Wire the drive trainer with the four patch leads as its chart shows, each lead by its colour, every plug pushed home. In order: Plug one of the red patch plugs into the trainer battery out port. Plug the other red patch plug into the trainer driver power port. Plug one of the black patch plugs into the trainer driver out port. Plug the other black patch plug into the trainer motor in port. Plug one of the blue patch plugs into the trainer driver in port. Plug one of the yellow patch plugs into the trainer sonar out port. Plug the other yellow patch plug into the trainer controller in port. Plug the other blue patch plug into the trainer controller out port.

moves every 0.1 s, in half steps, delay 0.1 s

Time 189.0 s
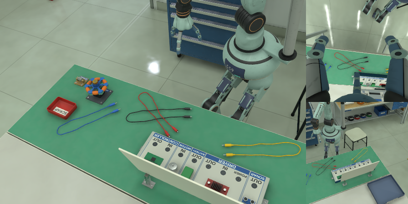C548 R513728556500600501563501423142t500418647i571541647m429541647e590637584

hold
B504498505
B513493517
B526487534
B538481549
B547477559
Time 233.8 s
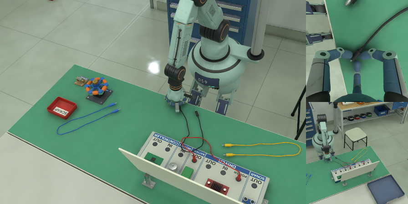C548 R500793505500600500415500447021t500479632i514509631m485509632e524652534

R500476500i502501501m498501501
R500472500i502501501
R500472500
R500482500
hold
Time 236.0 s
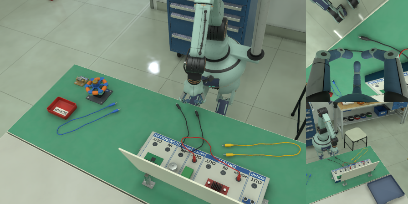C548 R519770493494599512496511401024t500480632i517510632m483510633e539644542

R524556486526458494500
R518554488518472496500
R514546490510486498500
R510526496
R504508500
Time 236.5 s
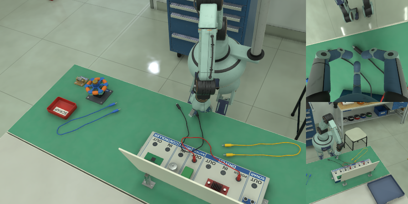C548 R525784490490595529529531409024t500480632i517510632m483510633e538655523

R500500500500500500500
R498500500
hold
hold
hold
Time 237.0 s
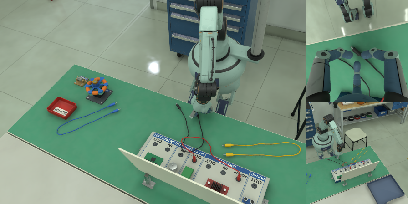C548 R525785489490595530529531410024t500480632i517510632m483510633e538656522

R498512496500506500500
R496526494500514500500
R496530494500516500500
R498526496500514500500
R500520500500508500500
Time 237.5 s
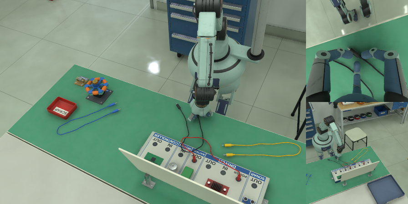C548 R525790488493595530521531407024t500480632i517510632m483510633e537659518

R500516500
R500512500
Rt500500502
Rt500499504
hold
Rt500499505
hold
Rt500499505
Rt500499505
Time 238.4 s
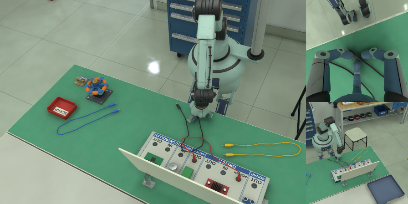C548 R525792489494595531518532407024t500480631i517510632m483510633e536661516

Rt500502504i496497500m504497500
R500512500t500502502
R500516498m504497500
Ri496498500m505498500
Ri496498500m505498500
Rt500501503i496498500m505498500
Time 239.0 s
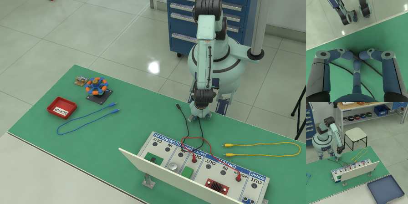C548 R525792489494595531518532407016t500481629i513507633m488507633e536661516

Rt500497503i496498500m500500499
Ri499500500m501499499
Rt500499502i497499498m504498497
R500502500t500502502i496498497m506497497
R500492500i496498497
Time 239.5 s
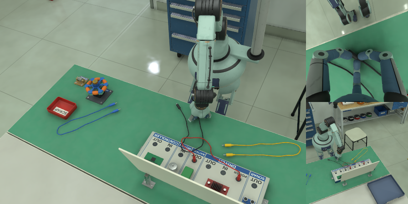C548 R525792488494595531518532407014t500479629i510506632m490506632e536661516

R500484500
R500476500t500503500i494497496m506497496
R500472500m506497496
R500474500t500503499i493497496m507497496
R500484500
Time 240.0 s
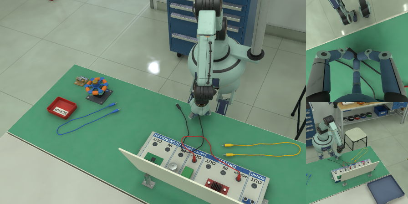C548 R525787488494595530519531407009t500483630i509504632m491503632e536658519

Rt500503499i492497495m509497495
hold
Ri491497495
Rt500502500
Rm509497495
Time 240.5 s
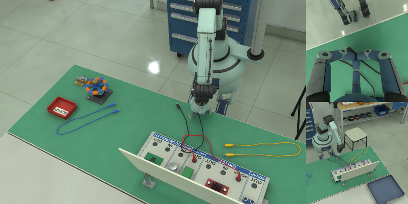C548 R525786488494595531519531407006t500485629i509502632m492502632e537657521

hold
Rt500501500i490497494m510497494
R500496500t500503500i488496492m512496492
R502480494496500500500t500507497i483494487m517494487
R502460488492500500500i482494486m518494486
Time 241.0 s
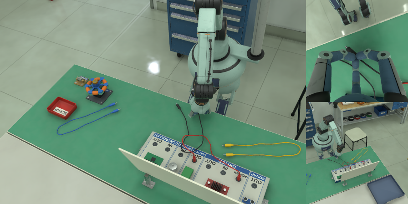C548 R525785488494595530519531407004t500488629i509501633m492501633e537657521

R502438482480504498500t500506497i482494486m518493485
R502422478468510498500t500506497i481493485m519493485
R500416478456516496500t500507497i480493485m520493484
R500416476448520492500t500507496i479493483m521492483
R502418468442520492500t500508495i478492482m522492481
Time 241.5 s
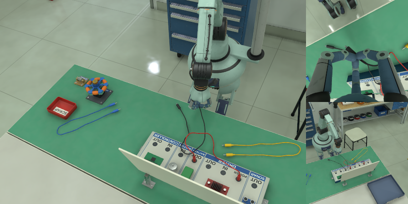C548 R526766482498600502510502401002t500490629i508500633m492500633e540645539

R504428458442520494500t500509494i478492481m523491480
R504440438442520498500i477491480m524491479
R504450418444520500500t500510493i476491479
R506468404450520502500t500511493i475491478m525491478
R508484394456520502500t500512492i475491477m526490476
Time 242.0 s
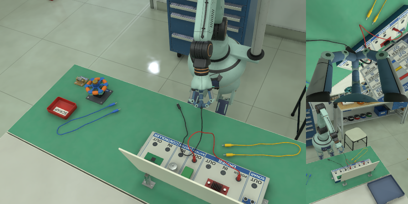C548 R527749464497587451492451413002t500490630i508500634m492500634e544638559

R510494386458522502500t500512491i474490475m526490475
R514500382458522504500t500513490i473490474m527489473
R516504382460522506500i473489473m528489473
R516510382462524510500t500514490m528489472
R514528388468528514500t500514489i472489471m529488471
